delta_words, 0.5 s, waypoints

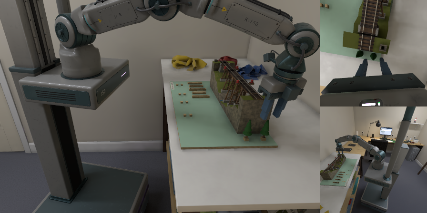R 329 334 579, -4 99 13, 96 0 29, 36. Base. Camera 440, 0 47 88, 100 0 0

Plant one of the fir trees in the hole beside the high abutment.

R down 51 near 2 tipnear 8 tipright 3 B500500500
